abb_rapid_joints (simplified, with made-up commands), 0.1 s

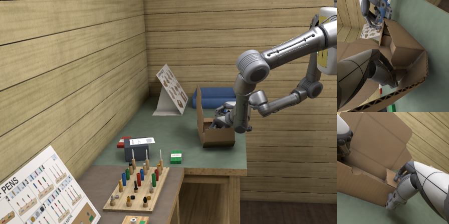R joints 0 26 -37 98 -40 -34 73, 580 -185 61, 50 9 -86, 87 2 50, 27, tips 15 22 122, 16 82 123, 7 47 76, -11 44 67. L joints 70 32 -126 87 -30 -40 86, 627 46 42, 63 15 -76, -29 95 -5, 0, tips 19 -44 122, 20 -57 123, 7 -49 68, -11 -47 60. Torso joints 914. Base. Camera 500 1900 720, 17 -95 -27, -99 -16 -5
T_ROB_R: MoveAbsJ [0.0,25.9,-37.4,98.3,-40.0,-34.5,73.3], v10, fine, tool0;
T_ROB_R: g_MoveTo 27.1;
T_ROB_R: Set_thumb [14.9,21.5,122.0];
T_ROB_R: Set_index [16.5,82.1,122.7];
T_ROB_R: Set_middle [6.8,47.5,75.6];
T_ROB_R: Set_ring [-10.9,44.2,67.4];
T_ROB_L: MoveAbsJ [70.2,32.0,-125.5,87.1,-29.7,-40.3,85.8], v10, fine, tool0;
T_ROB_L: g_MoveTo 0.0;
T_ROB_L: Set_thumb [18.6,-44.0,121.9];
T_ROB_L: Set_index [20.2,-57.3,123.1];
T_ROB_L: Set_middle [6.9,-48.6,67.5];
T_ROB_L: Set_ring [-10.6,-46.6,60.2];
Set_torso [914.4];
Set_base [0.0,0.0,0.0];

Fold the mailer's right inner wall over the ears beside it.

T_ROB_R: MoveAbsJ [1.4,27.4,-39.1,99.5,-35.6,-37.5,71.4], v80, fine, tool0;
T_ROB_R: g_MoveTo 27.2;
T_ROB_R: Set_thumb [15.0,21.2,122.1];
T_ROB_R: Set_index [16.5,80.0,123.6];
T_ROB_R: Set_middle [6.8,47.5,80.0];
T_ROB_R: Set_ring [-10.9,43.3,71.6];
T_ROB_L: MoveAbsJ [70.1,31.9,-125.6,86.8,-29.7,-40.2,85.8], v20, fine, tool0;
T_ROB_L: Set_thumb [21.1,-65.0,111.8];
T_ROB_L: Set_index [23.5,-37.3,110.0];
T_ROB_L: Set_ring [-10.6,-46.0,60.6];
